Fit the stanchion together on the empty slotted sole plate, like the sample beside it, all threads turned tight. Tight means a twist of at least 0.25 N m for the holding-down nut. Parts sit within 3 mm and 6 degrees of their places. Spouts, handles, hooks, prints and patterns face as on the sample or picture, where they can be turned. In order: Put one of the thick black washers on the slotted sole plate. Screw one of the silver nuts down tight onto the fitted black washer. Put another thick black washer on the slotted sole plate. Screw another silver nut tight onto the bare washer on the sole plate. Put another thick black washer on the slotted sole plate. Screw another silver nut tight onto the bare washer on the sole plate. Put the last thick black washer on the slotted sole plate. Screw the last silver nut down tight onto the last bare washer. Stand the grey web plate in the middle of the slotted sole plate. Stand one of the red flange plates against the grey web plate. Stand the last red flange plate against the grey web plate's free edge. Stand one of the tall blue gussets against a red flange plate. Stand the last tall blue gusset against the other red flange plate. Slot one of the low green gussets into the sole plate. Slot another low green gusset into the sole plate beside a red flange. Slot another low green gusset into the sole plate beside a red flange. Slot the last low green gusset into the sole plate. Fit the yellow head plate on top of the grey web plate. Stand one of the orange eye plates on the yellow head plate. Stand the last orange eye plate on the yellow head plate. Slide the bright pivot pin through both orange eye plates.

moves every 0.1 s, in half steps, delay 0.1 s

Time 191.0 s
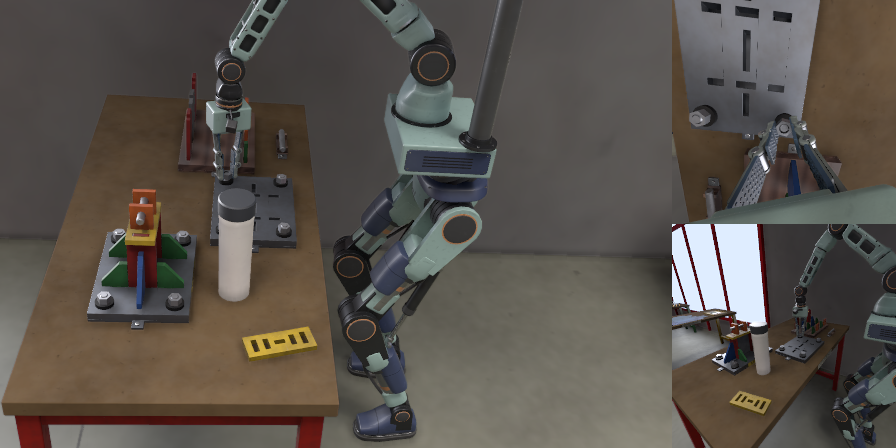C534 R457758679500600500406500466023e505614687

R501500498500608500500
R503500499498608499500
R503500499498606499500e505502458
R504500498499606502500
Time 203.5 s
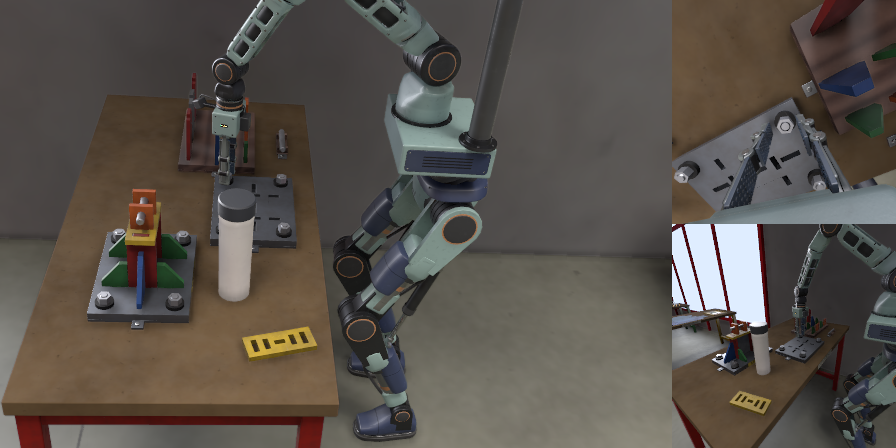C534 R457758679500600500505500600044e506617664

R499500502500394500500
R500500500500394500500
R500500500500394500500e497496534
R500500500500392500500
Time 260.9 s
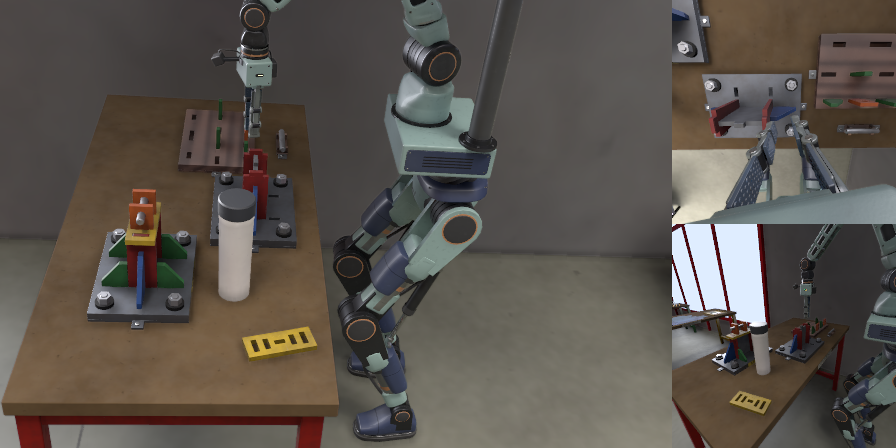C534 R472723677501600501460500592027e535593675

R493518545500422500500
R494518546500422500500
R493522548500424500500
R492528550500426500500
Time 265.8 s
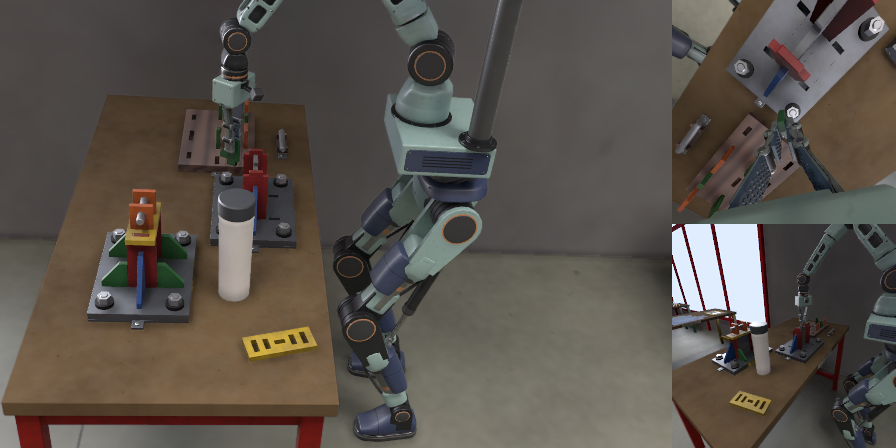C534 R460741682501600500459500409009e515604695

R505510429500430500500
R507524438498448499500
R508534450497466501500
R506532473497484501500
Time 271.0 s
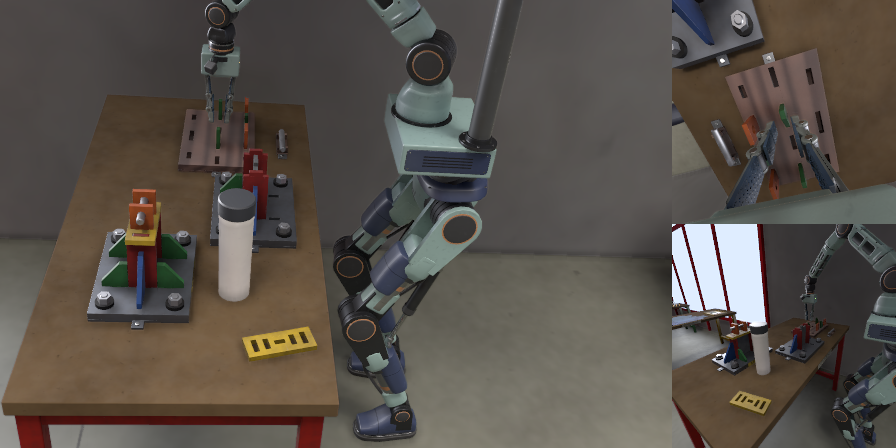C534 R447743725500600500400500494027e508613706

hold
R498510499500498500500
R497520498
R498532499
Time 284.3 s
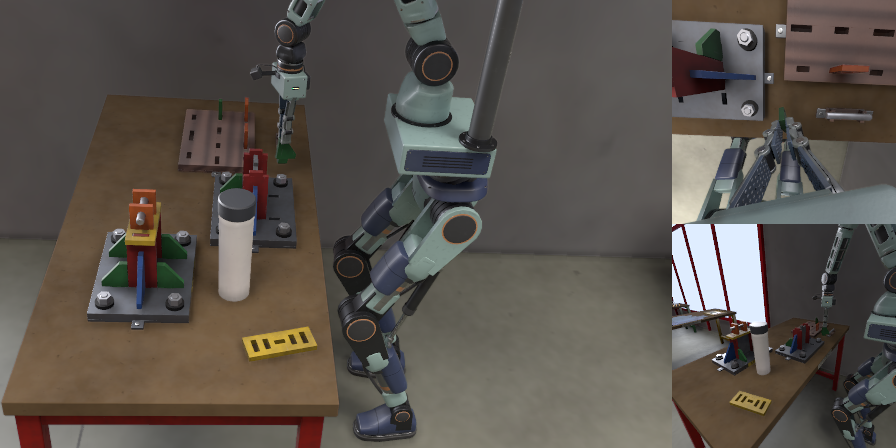C534 R492741700500600500468500595009e530594684

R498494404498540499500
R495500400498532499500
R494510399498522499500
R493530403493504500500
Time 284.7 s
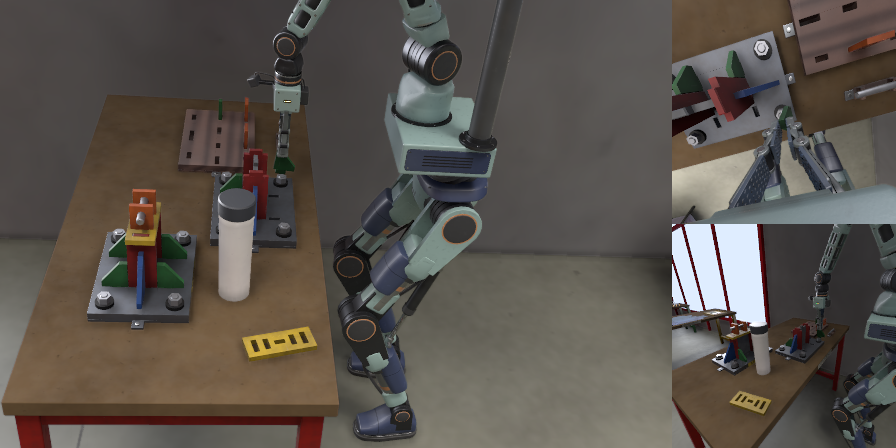C534 R491740681501600503496497600012e533594670

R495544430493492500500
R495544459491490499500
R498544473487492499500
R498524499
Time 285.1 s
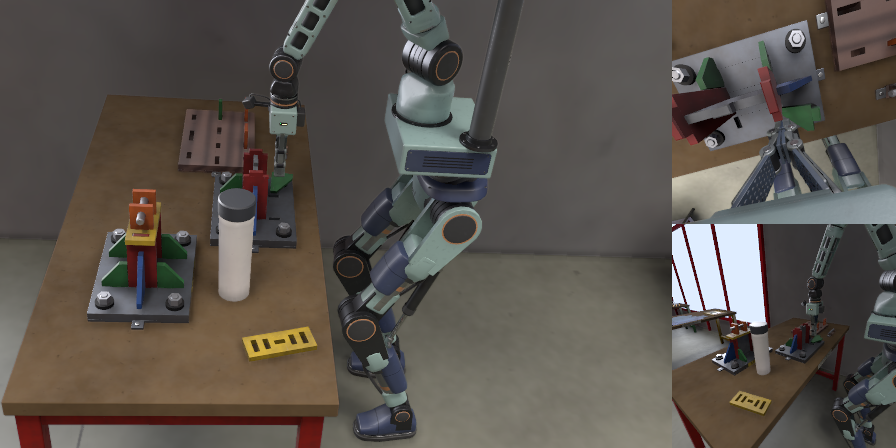C534 R490748667501600503492497600000e530599660

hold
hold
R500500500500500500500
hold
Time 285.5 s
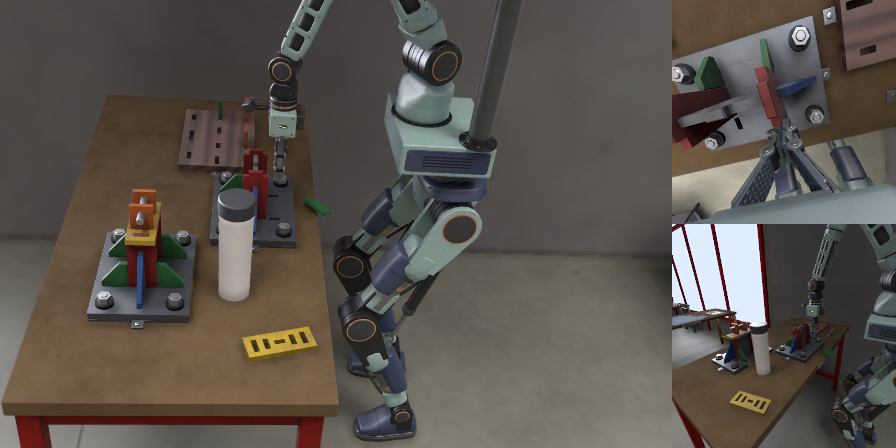C534 R490749668501600499492501600000e526600664

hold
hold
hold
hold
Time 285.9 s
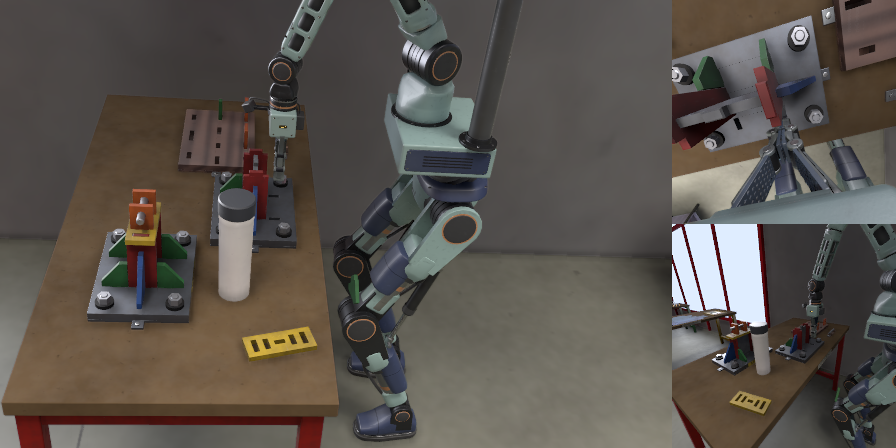C534 R490749668501600500492500600000e526600664

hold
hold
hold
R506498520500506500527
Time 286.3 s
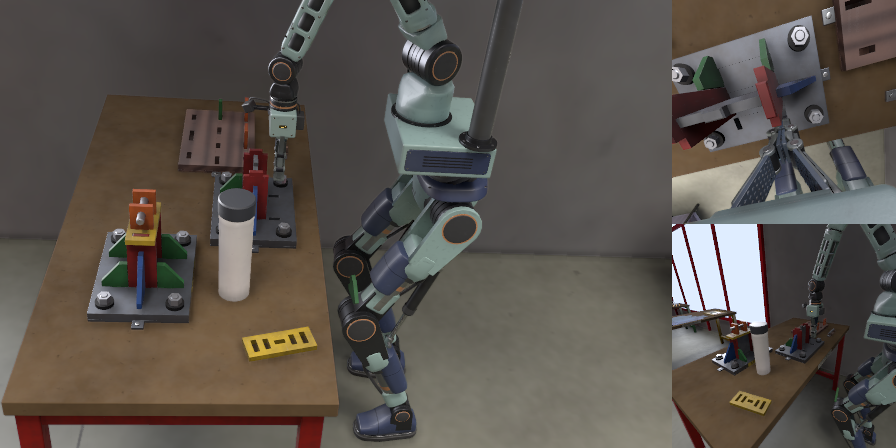C534 R490749668501600500492500600000e526600664

R514496545500510500500
R518494573500504500500
R515492592500494500500
R508492602500484500500
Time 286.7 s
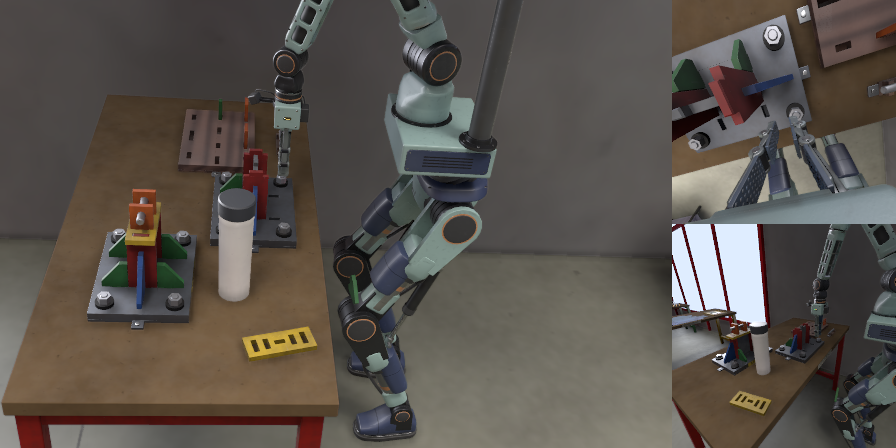C534 R493748679501600500495500600027e526598669

R500492604502478501500
R488490604503466499500
R478490605503456499500
R469492604503450499500
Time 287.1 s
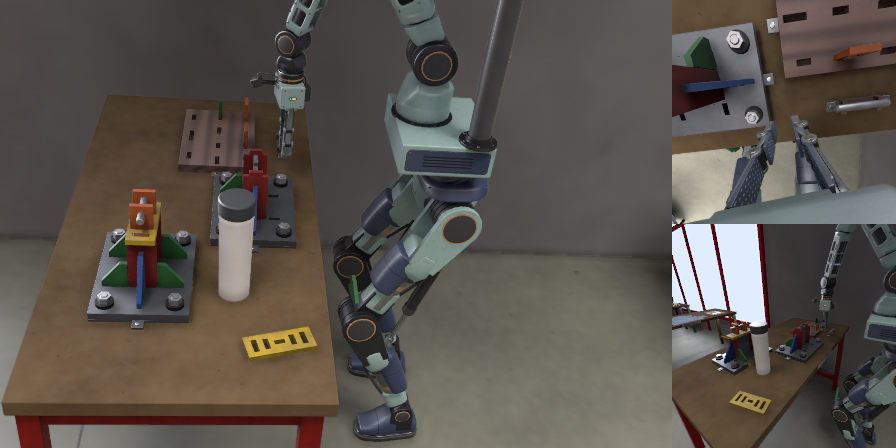C534 R492746702501600500474500597027e526596684

R464492598502446501500
R456490595502442501500
R449490591501438498500e482520550
R444490588501436498500e480524549
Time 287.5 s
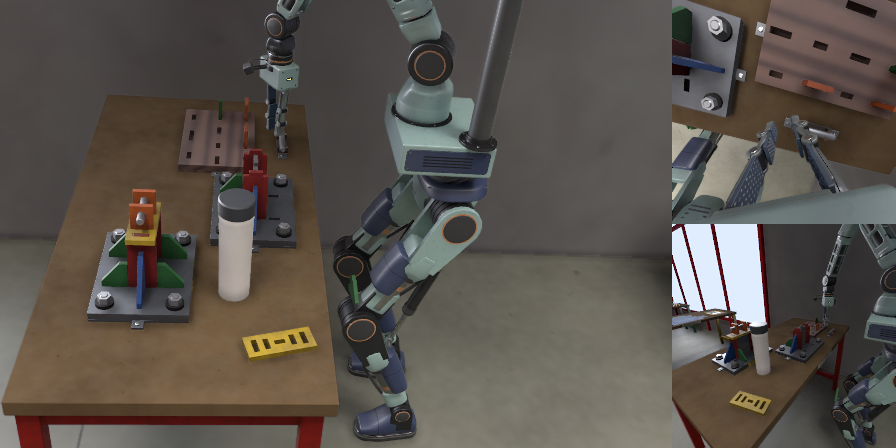C534 R483744723501600500437500578027e523599698

R441492585502434501500e482526555
R437494583501430503500e482528557
R432494580502430501500e482534557
R432494577502438501500e480540554
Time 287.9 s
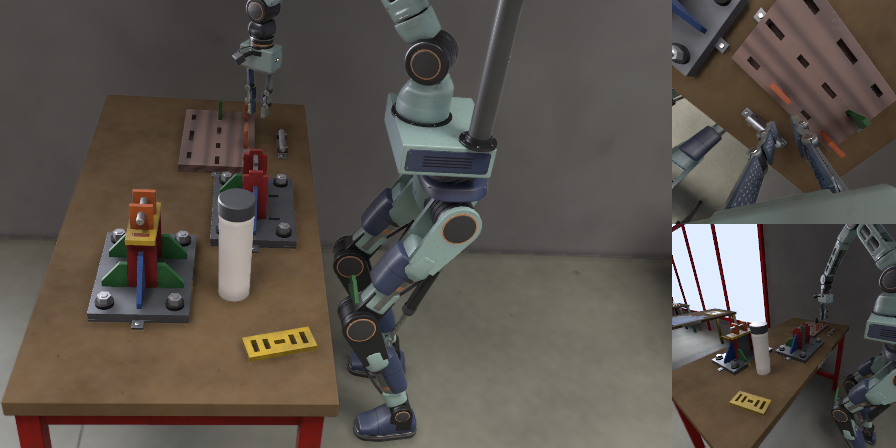C534 R470743741501600500407501537027e519605710

R430492576502448501500
R428494572500454500500
R426496571500460500500
R431498563501476503500
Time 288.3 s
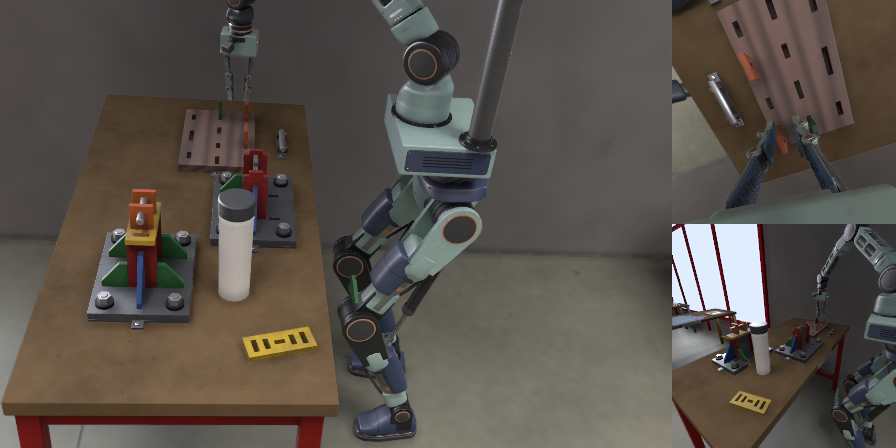C534 R454741757501600500400501499027e513615722

R443500549
R465506530501498503500
R483512515502500501500
R494508506
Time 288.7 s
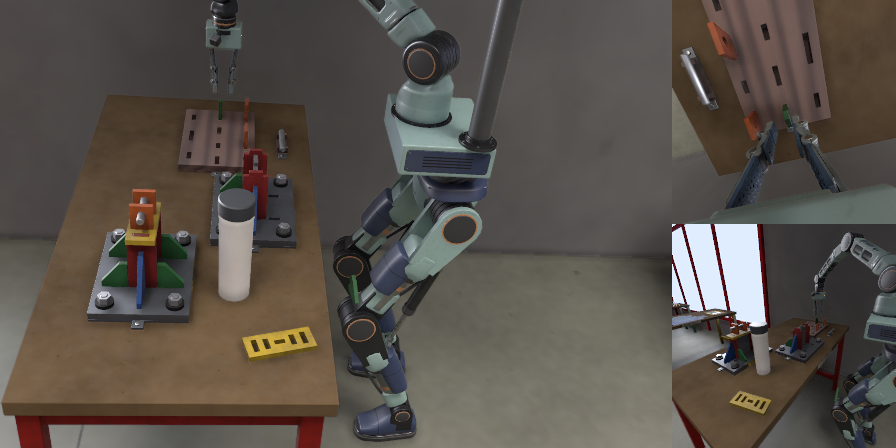C534 R444742766501600499400501491027e508626729

hold
hold
hold
hold
R497510498
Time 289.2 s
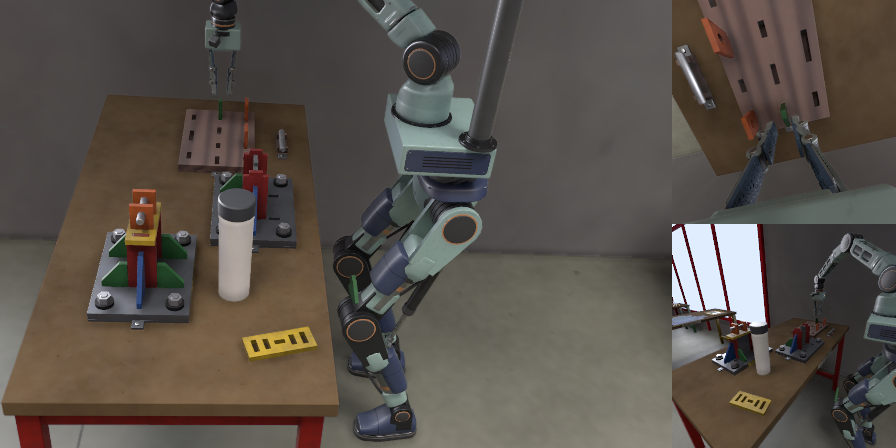C534 R443743767500600500400500491027e508627729

R493522496499502502500
R495534497
R498538499500502500500
R500542500
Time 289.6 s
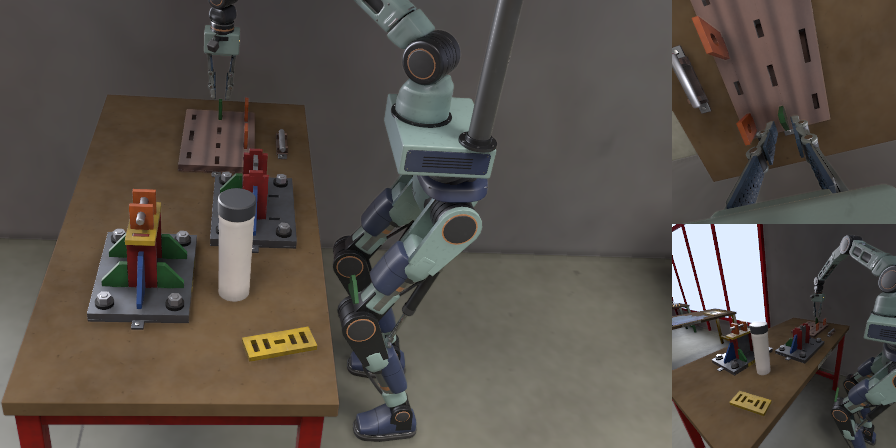C534 R442747766500600500400500492027e506629729

R497540501
R500526500
R500512500
hold
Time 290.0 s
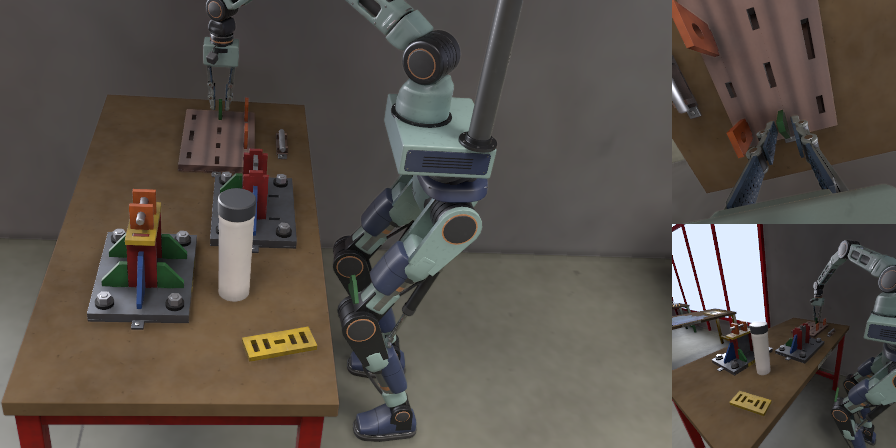C534 R442755766500600500400500493027e504634731

R500502500
R500500500500500500473
hold
R500500500
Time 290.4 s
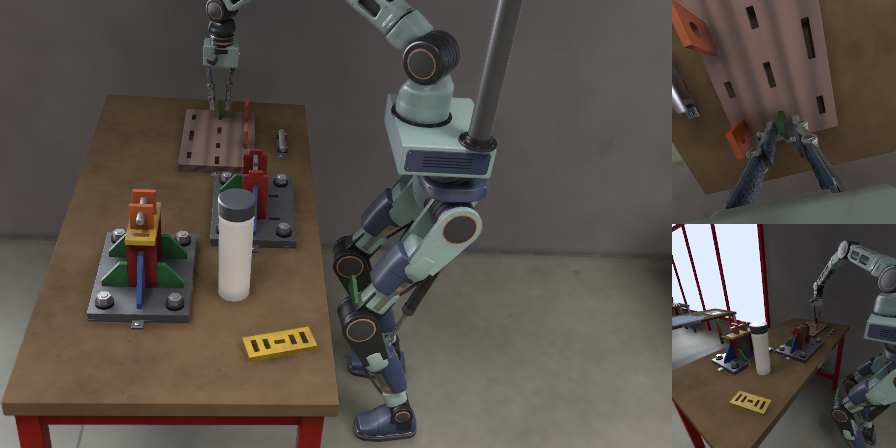C534 R442755766500600500400500493025e504634731

hold
hold
hold
hold
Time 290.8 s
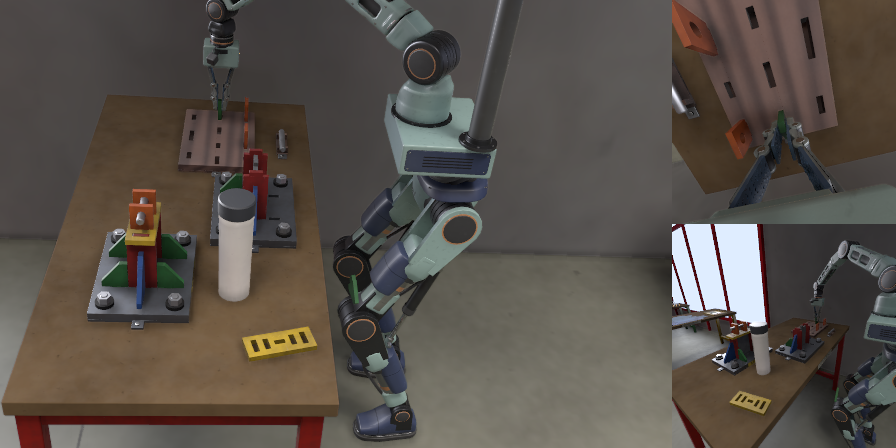C534 R442755766500600500400500493009e504634731

hold
hold
hold
R500482500
R504462498
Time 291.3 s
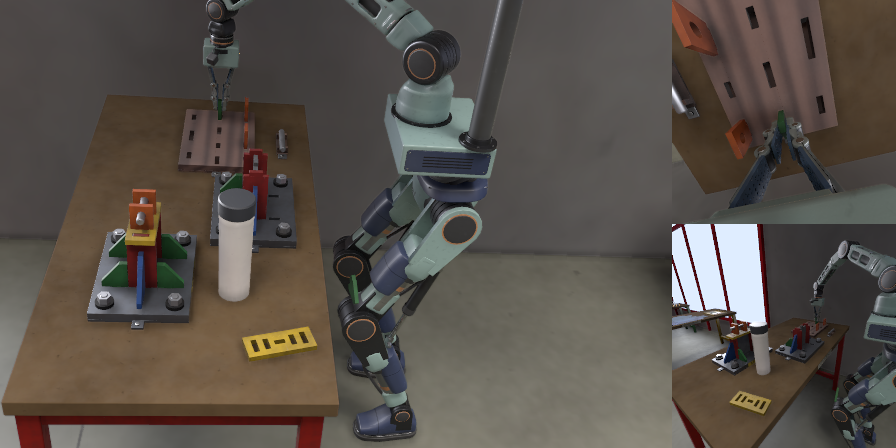C534 R442755766500600500400500493009e504634731

R512438489
R527424477
R545420460500512500500
R561426446500526500500
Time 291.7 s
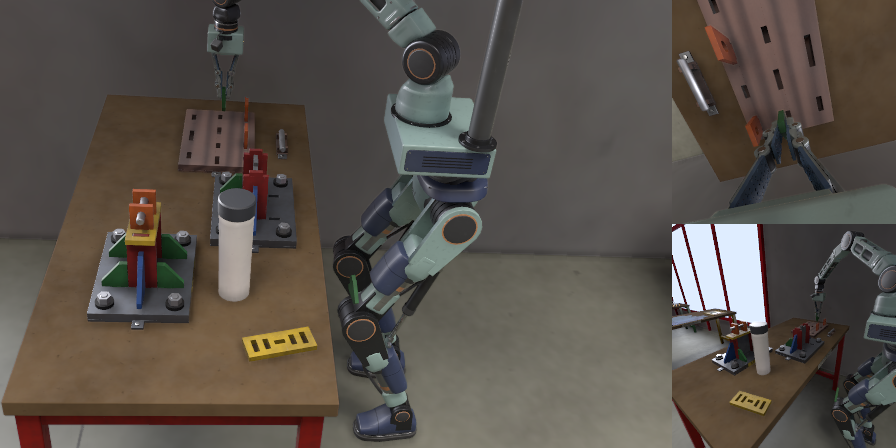C534 R446742763499600500400499494009e509624728

R571446434500538500500
R575468427498550499500
R577488421498562499500
R575498420498572499500
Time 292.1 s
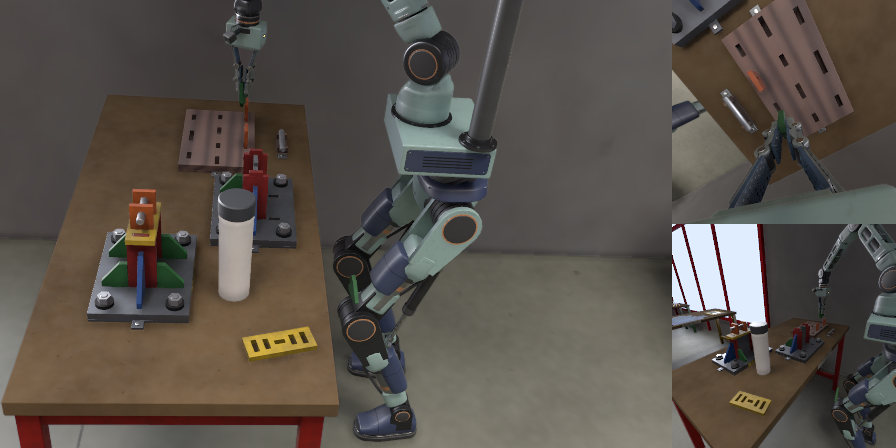C534 R462732748499600501403498526009e520607717

R573506416498576499500e523462434
R570510412497576498500e520468435
R564510411499570497500e523474441
R561510408499568497500e527478443
